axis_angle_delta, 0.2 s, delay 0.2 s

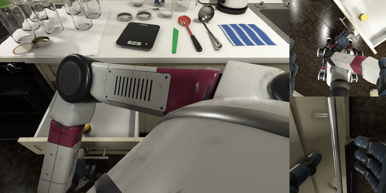R 465 -32 44, 47 -47 -74, -53 53 -67, 52, tips 0 -35 145, 23 34 147, 0 35 147, -23 34 147. L 536 58 524, 0 0 -100, 0 -100 0, 126, tips 0 76 145, 23 -74 147, 0 -74 147, -23 -74 147. Camera 162 -54 678, 45 -45 -77, -71 -71 0

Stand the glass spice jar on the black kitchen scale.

right position: -0.7 1.1 5.1; rotation: 0.47 -0.16 -0.87 12.4; gripper: 6.5; thumb: 0.0 -0.7 -0.1; index: 0.0 0.6 0.0; middle: 0.0 0.6 0.0; ring: 0.0 0.6 0.0
left position: 0.0 0.0 0.0
